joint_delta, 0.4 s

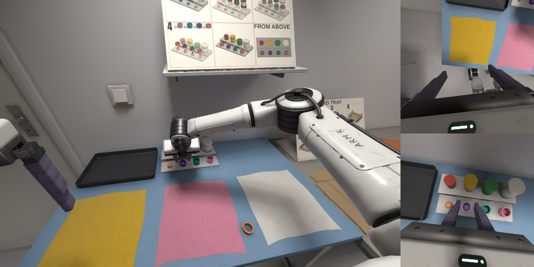R joints 99 27 -114 86 -111 64 83, 635 -173 45, 48 -13 -86, -26 -96 0, 43. L joints 123 45 -98 107 -63 98 -117, 398 189 240, 0 0 -100, 0 -100 0, 128. Torso joints 299. Base. Head -25 32. Camera 151 -38 490, 77 -36 -53, -42 -91 0

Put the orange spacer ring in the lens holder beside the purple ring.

R506501505501508507494500 B500500500 E501501
